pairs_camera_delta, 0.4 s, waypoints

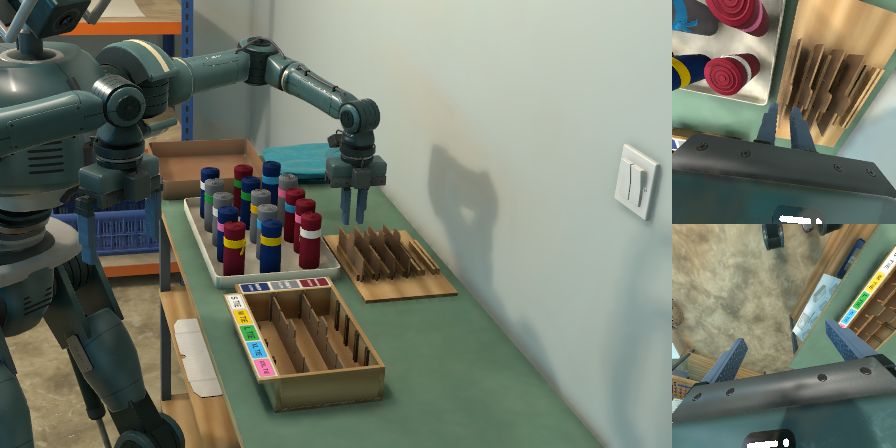R -306 25 1475, -6 91 40, 59 -29 75, 110. L 33 -13 2040, -6 92 39, 96 -6 28, 18. Base. Camera 921, 6 -91 -40

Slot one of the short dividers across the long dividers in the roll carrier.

R: position x=+0 y=+1 z=+0 | L: position x=+1 y=+11 z=+18 rotation rx=+0.4 ry=+0.1 rz=+0.0 | base forward=+0 left=+0 turn_left=+0.0
